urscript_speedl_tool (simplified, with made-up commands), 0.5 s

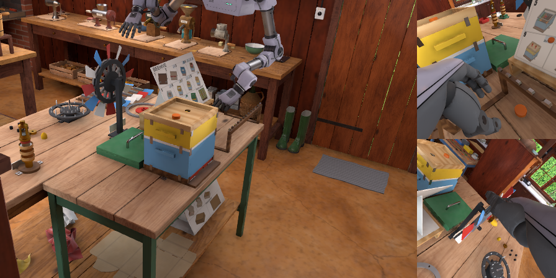R -361 513 2142, -2 99 -10, -17 -10 -98, 28, tips 55 104 74, 30 140 101, 5 154 102, -20 145 97, -44 122 85. L 115 791 1880, -28 94 21, 69 4 72, 46, tips 15 -16 125, 23 -77 126, 5 -77 126, -11 -40 66, -27 -38 59. Base. Camera 962, 4 46 89, 100 -8 0

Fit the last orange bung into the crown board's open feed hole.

right: speedl(in_tool([0.000, 0.000, 0.000, 0.00, 0.00, 0.00]), a=5)
right: rq_move(181)
right: set_thumb([0.000, 0.000, 0.000])
right: set_index([0.000, 0.000, 0.000])
right: set_middle([0.000, 0.000, 0.000])
right: set_ring([0.000, 0.000, 0.000])
right: set_little([0.000, 0.000, 0.000])
left: speedl(in_tool([0.000, 0.000, 0.000, 0.00, 0.00, 0.00]), a=5)
left: rq_move(133)
left: set_thumb([0.000, 0.000, 0.000])
left: set_index([0.000, 0.000, 0.000])
left: set_middle([0.000, 0.000, 0.000])
left: set_ring([0.000, 0.000, 0.000])
left: set_little([0.000, 0.000, 0.000])
set_base([0.022, -0.066, -0.166])
